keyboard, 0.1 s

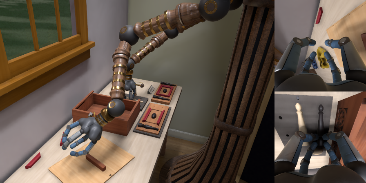R -39 827 1421, -2 100 -6, -88 -5 -46, 29, tips 0 -21 176, 23 2 176, 4 28 178, -27 -2 177. L -281 720 802, -74 62 -25, 23 59 78, 50, tips 0 35 179, 35 0 178, 0 -34 179, -34 0 179. Base. Camera 867, 2 46 89, 100 -5 0

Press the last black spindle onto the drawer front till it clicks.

R> i1 z18 thumb 0 -10 1 index 9 -1 1 middle -2 8 0 ring -7 0 1
